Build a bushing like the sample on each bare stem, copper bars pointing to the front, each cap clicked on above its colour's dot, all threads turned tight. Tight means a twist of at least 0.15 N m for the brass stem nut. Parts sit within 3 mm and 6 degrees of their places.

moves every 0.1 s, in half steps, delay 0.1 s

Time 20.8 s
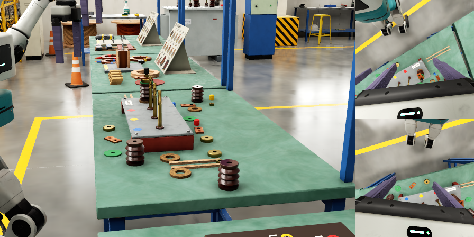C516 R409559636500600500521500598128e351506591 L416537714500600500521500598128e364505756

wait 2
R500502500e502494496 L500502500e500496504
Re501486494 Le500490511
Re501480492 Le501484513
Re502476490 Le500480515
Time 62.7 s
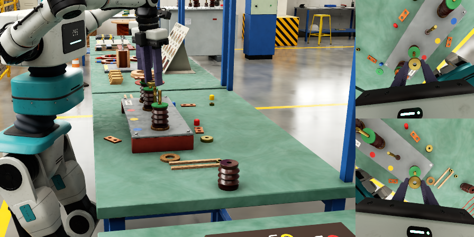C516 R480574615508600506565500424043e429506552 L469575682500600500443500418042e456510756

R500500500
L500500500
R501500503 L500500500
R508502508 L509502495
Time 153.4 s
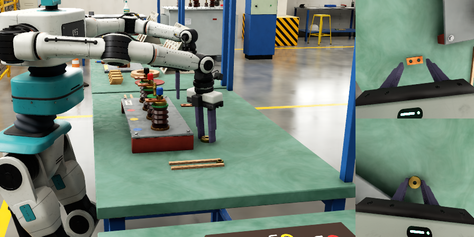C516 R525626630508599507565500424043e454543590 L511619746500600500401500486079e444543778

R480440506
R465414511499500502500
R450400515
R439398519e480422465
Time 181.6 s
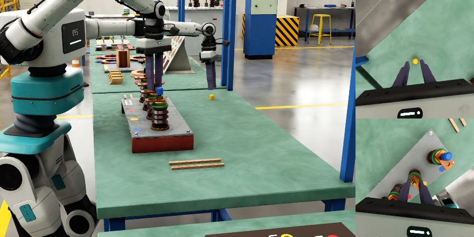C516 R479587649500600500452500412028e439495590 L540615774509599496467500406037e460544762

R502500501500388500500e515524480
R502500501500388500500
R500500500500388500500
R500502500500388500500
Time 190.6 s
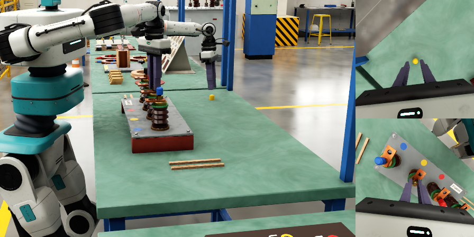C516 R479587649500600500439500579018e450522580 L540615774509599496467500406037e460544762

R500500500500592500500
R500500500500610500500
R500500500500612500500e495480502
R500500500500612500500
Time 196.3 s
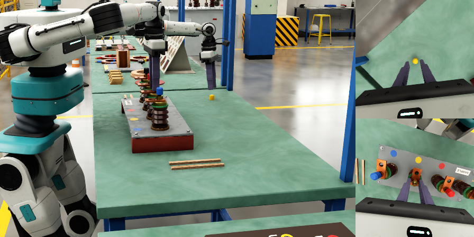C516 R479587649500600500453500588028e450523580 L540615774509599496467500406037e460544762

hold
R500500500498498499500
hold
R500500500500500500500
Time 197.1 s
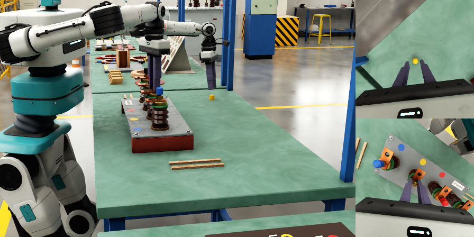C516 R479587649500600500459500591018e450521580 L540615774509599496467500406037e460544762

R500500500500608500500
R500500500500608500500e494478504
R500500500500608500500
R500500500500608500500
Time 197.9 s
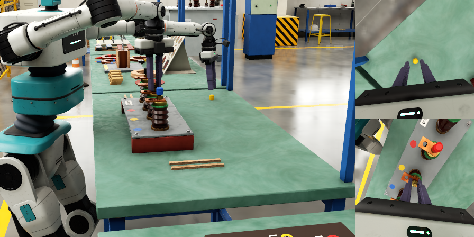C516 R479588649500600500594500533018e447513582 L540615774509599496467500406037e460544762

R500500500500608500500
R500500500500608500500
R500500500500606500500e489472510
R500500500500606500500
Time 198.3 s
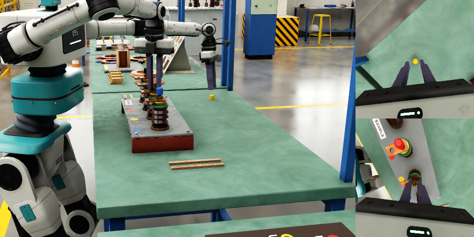C516 R479588649500600500588500452018e445508583 L540615774509599496467500406037e460544762

R500500500500608500500
R500500500500608500500
R500500500500606500500
R500498500500606500500e485468520
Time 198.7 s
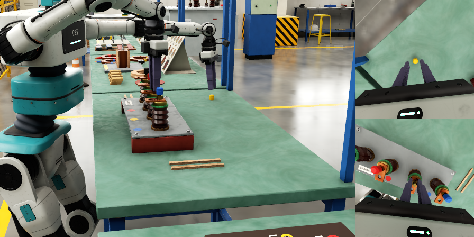C516 R479588649500600500534500406018e443504585 L540615774509599496467500406037e460544762

R499498502500608500500
R499498502500608500500
R499498502500604500500
R499498502500580500500
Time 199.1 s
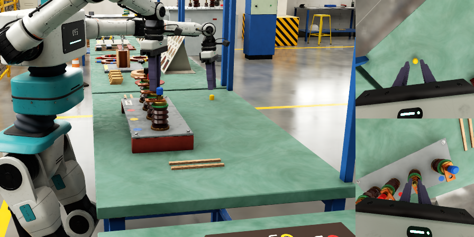C516 R479588649500600500445500416018e439496590 L540615774509600496467500406037e460544762

R499498502500552500500
R499498502500542500500
R500498500500538500500
R500498500500524500500
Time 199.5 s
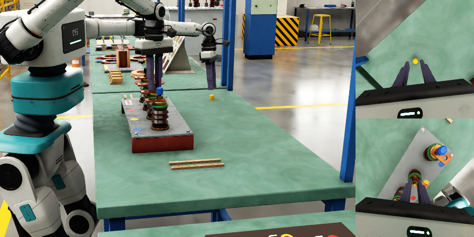C516 R479588649500600500417500445019e438493593 L540615774509600496467500406037e460544762

hold
hold
hold
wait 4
L500510500
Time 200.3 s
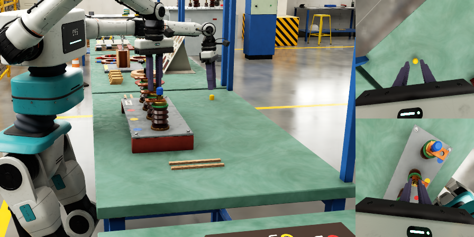C516 R479588649500600500413500450019e437493593 L540615774509599496467500406037e460544762

L499522497
L500534496
L501540498
L500538500
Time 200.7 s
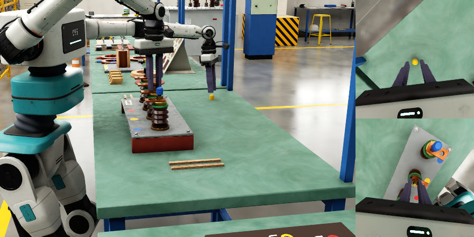C516 R479588649500600500413500450019e437493593 L540621774509600496467500406037e460547761

L500530500
L501520498
R501496498500502500510 L500512500500500500463
R501496498500502500509
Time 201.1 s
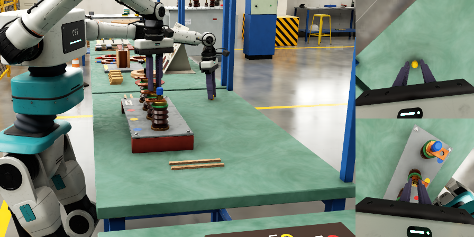C516 R479588649500600500413500450019e437493593 L540627774509600496467500406037e461550760

L500500500
hold
hold
hold
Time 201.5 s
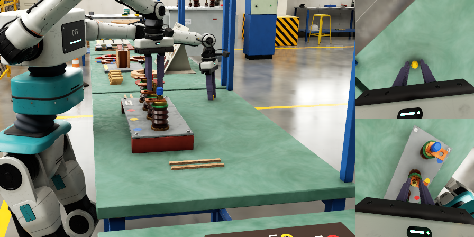C516 R479587649500600500413500451028e437493592 L540627774509599496467500406037e461550760

hold
hold
L498498499
R500494500 L495486491
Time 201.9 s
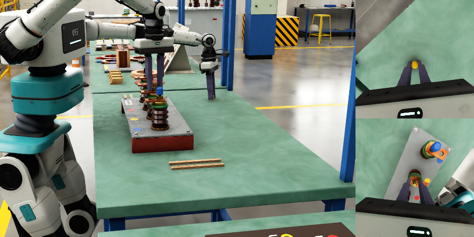C516 R479587649500600500413500451028e437493593 L540627774509600496467500406021e461549761

R500484500 L490472478
R501470498500498500500 L475458452500504500500
R501458494500496500500 L460448426500508500500e460464552
R502444486500488500500 L450442409499512502500
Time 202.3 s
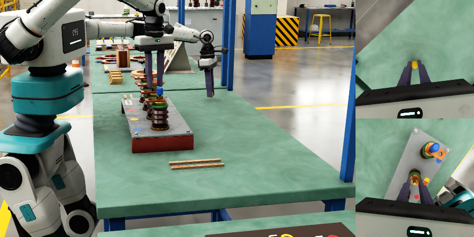C516 R480582649500600500413500450028e436491591 L536620766510599497465501406021e453544770

R502436475500478500540 L446442398499514502500
R500436450500468500540 L444446393499516502500
R495442426500460500540 L443450390498518504500
R480458406500454500538 L444452388498518504500
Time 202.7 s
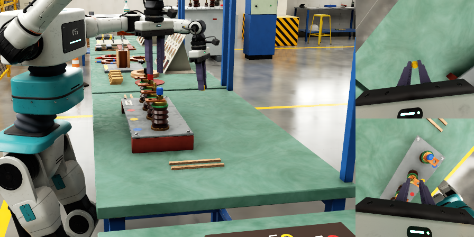C516 R480568640500600501425501434053e431488581 L524607743510599497455501411021e448539775

R462476396497450501500 L442454388499518502500
R446488403497452501500e444502408 L442456388497518501500e513478486
R437492414500456500500 L442458388497518501500
R440490433500464500500 L440460387499518502500
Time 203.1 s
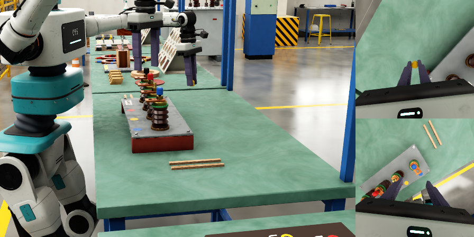C516 R472564621500600500450500413080e423488564 L513599722509599495444501417021e450536773

R450490450499472502500 L441462385498518504500
R464492467497482503500 L443464386499520502500
R478494480497492501500 L442466388499518502500e541474441
R491496490499496502500 L442464388499518502500e539468436
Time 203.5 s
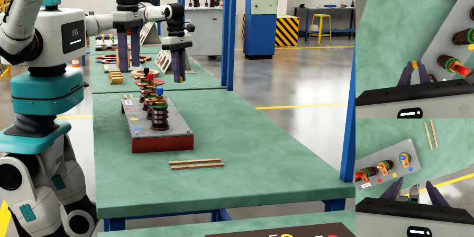C516 R461561608501600500471500404080e412491550 L499589693508600494432501427021e459530761

L442464388497518501500e536470431
R500500500 L442466388498516499500e534470421
L442466392497514501500e530470415
L450468404497512501500e522474424
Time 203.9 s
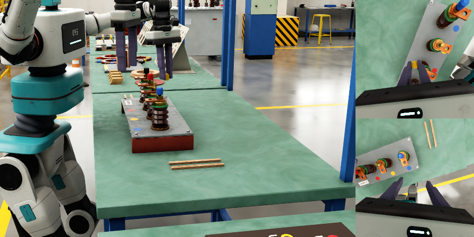C516 R460561608500600500473500404080e412491550 L486581668507600493423501436021e467523743

L460472422498510499500
L473478447500508500500
L485484469
L493492486
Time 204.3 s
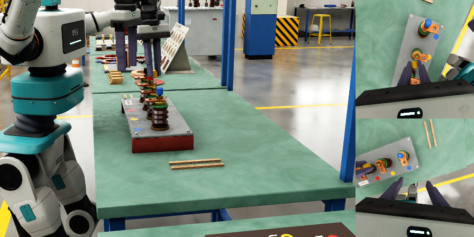C516 R460561607500600500472500404080e412491550 L478575653506600493419501442021e470519732

hold
hold
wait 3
R500502500
hold
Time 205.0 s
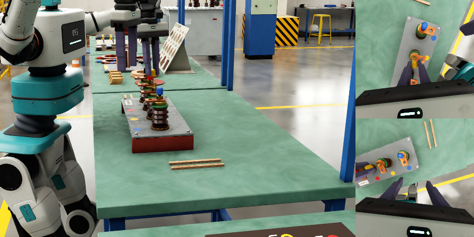C516 R460561607500600500472500404080e412491550 L477575652506600492419500442021e470518731

hold
hold
L504504495
L508506491
L508510486
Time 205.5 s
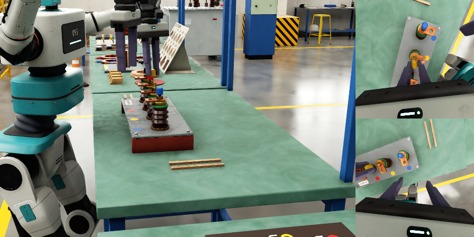C516 R460561607500600500472500404080e412491550 L478575651506600492419500442021e470519730

L507512488
L506512492498500499500
L504512495
L503512499
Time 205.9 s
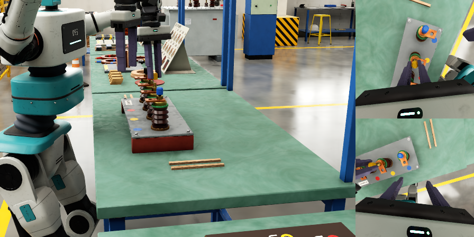C516 R460561607500600500472500404080e412491550 L480578649506599492419500442021e471520729

L500512500
L500514500
L500514500
L500510500
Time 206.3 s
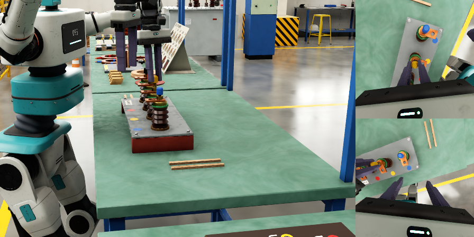C516 R460561607500600500472500404080e412491550 L480580649506599492419500442021e471522729

L500510500
L500508500
L500510500
L500510500
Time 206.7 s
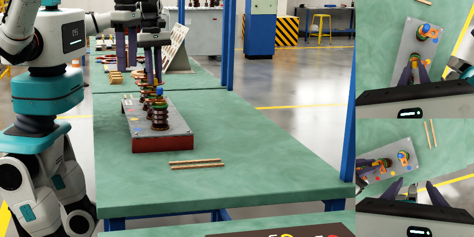C516 R460561607500600500472500404080e412491550 L480583649506599492419500442021e471523729

L502508501
L502510501
L502512501
hold
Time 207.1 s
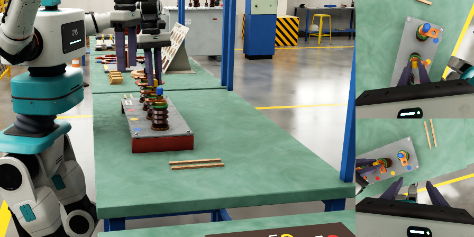C516 R460561607500600500472500404080e412491550 L480583649506599491419500442021e471523729

hold
L503504499
L503500499
L503496499
L503494499
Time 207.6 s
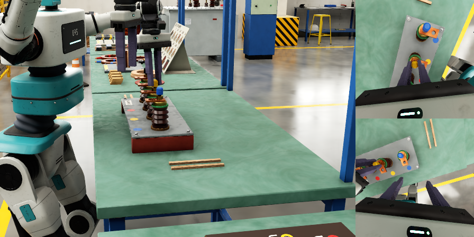C516 R460561607500600500472500404080e412491550 L479583649506600492419500442021e471523729

hold
hold
hold
L503496499
L503498499500500500513
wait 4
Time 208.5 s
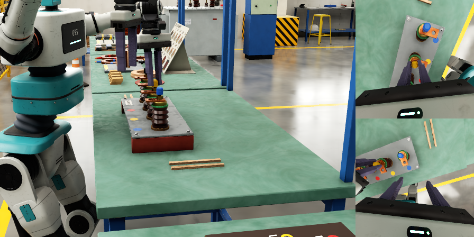C516 R460561607500600500472500404080e412491550 L480583649506599492419500442034e472523729

hold
L497498501
L498488504
L499474508
L492454525502500501500
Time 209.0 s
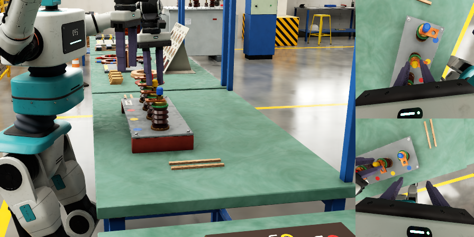C516 R460561607500600500472500404080e412491550 L480582649506600492419500442034e471522729

L484438543506500502540
L477438564507500505540
L472446575508500506540
L474458570508502506534
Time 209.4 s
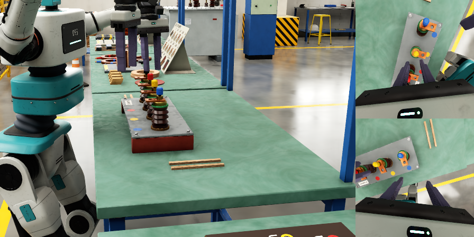C516 R460561607500600500472500404080e412491550 L475568660504600495419500442057e467516738

L480468557508502506500
L486476538e487486520
L491484520e491488511
L496494509e497494503
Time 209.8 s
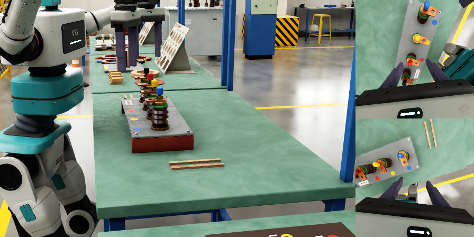C516 R460561607500600500472500404080e412491550 L471562671501600499418500442080e464514744

hold
hold
hold
hold
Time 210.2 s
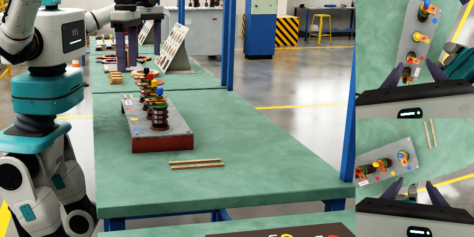C516 R460561607500600500472500404080e412491550 L471561672501600500418500442080e464513744

hold
hold
hold
hold
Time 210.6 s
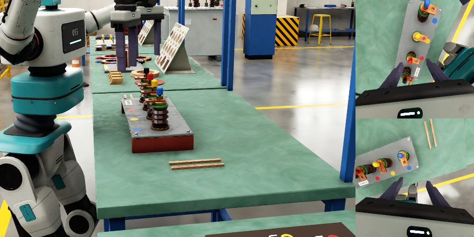C516 R460561607500600500472500404080e412491550 L471561672500600500418500442080e464513744

hold
hold
hold
hold
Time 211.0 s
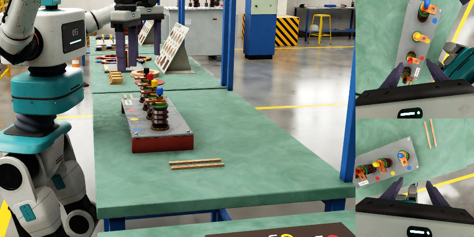C516 R460561607500600500472500404080e412491550 L471561672500600500418500442080e464513744

done
